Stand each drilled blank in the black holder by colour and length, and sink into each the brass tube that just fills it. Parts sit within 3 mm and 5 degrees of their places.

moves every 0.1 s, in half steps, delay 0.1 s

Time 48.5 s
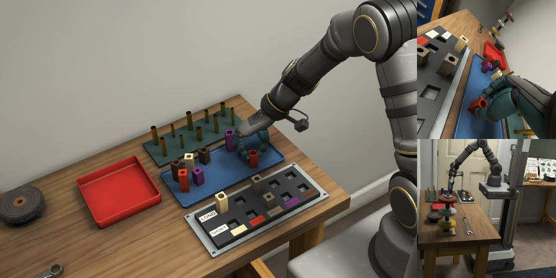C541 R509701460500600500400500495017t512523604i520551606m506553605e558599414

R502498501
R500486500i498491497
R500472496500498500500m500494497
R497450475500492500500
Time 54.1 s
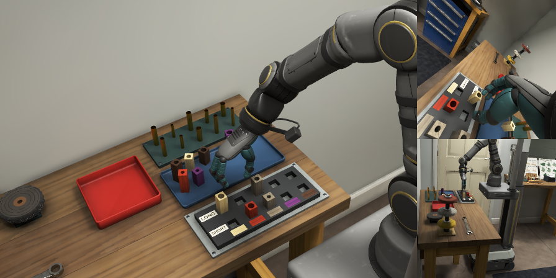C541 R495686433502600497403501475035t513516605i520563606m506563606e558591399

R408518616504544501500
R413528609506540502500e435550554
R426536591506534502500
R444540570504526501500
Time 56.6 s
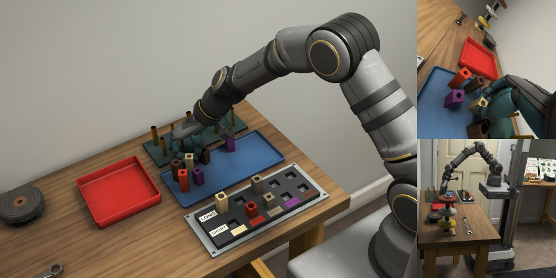C541 R473701461500600500400500508014t513525604i521552606m505552605e542607416

R502486501
R503470499498498499500
R507442488500494500500
R513418473500490500500
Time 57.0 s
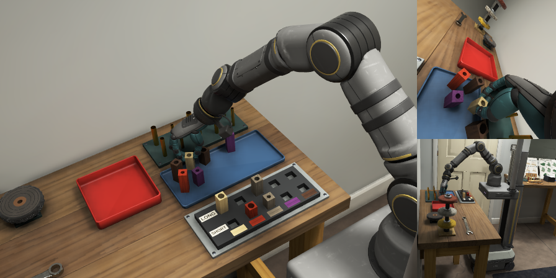C541 R473699461500600500400500507014t513525604i521551606m506552605e543606416

R530408443500480500500
R543414414498468499500
R555434391499460497500
R561456376499454497500
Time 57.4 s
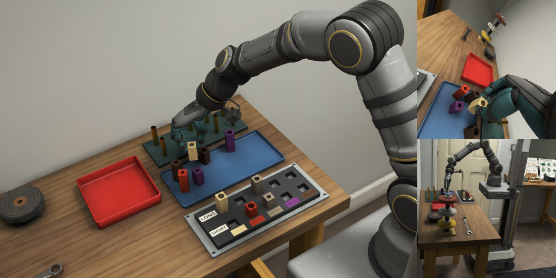C541 R477685452500600500400500497014t513525604i521551606m506552605e549597407

R565482371500452496500
R566502369499452497500
R563526377499454497500
R555544391499460497500
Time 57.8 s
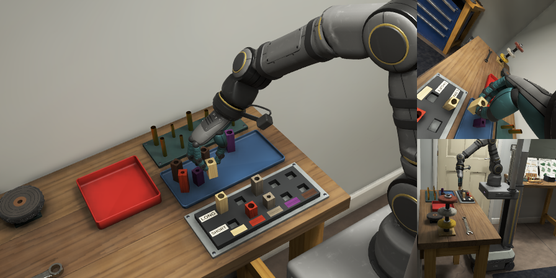C541 R488680430501600501405502469014t513525604i521551606m506552605e558590395

R538564427499472497500
R520570461499484497500t502514496i498492497
R509562489
R503542499
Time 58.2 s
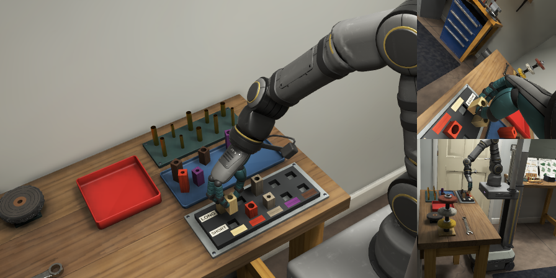C541 R495689415502600501412503452014t513525604i521551606m506552605e560589393

R502522501
R500510500
hold
R499502502
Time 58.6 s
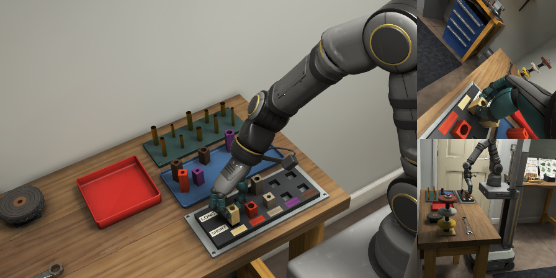C541 R496695415503600501413503451014t513525604i520551606m506552605e557590396

hold
hold
hold
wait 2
R502502501499502502500
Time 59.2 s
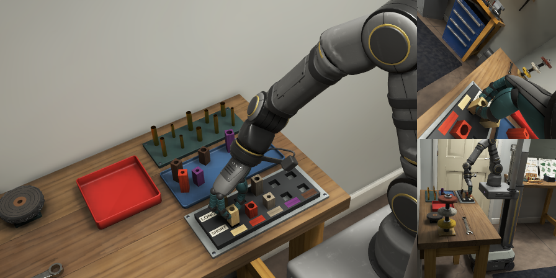C541 R495695415503600501413503451014t513525604i520551606m506552605e557590397

R502504501497504503500
R504508501497506503500
R502508501
R502508501
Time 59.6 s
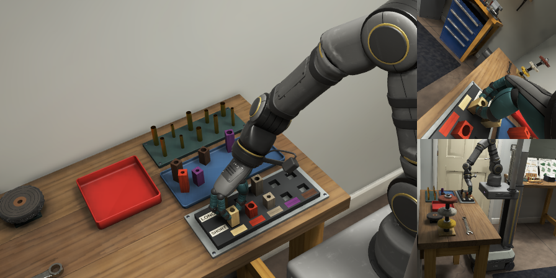C541 R496696415501600500412501453014t513525604i520551606m506552605e557591397

R500506500
R501508503
R501510503
R501512503
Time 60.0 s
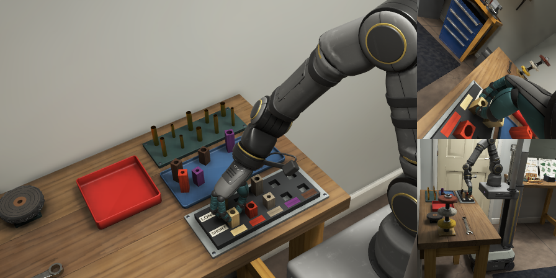C541 R496698414501600500411501454014t513525604i520551606m506552605e557591398

R500512500
R500510500e490504503
R502506501
R501504503
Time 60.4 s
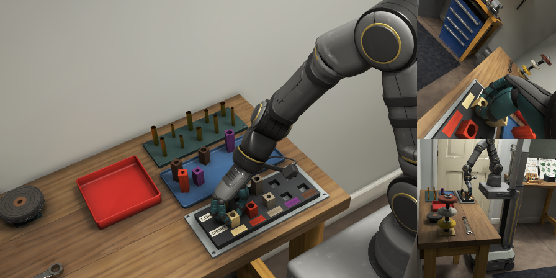C541 R496700414501600500411501454014t513525604i520551606m506552605e556592399

hold
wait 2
R500498500t501507498i499496499m500497499
R500496500t500501500i500499500m500499500
Rt500499500i500501500m500501500
